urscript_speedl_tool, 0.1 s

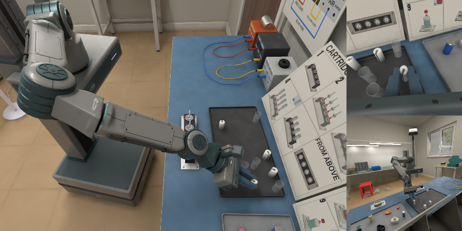R 203 605 260, 78 58 -21, -26 0 -97, 13. Base. Camera 652, -3 76 65, 100 4 0

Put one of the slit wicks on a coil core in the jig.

speedl(in_tool([0.042, -0.100, -0.174, 0.24, 0.00, -0.17]), a=5)
rq_move(254)
set_base([0.000, 0.000, 0.00])
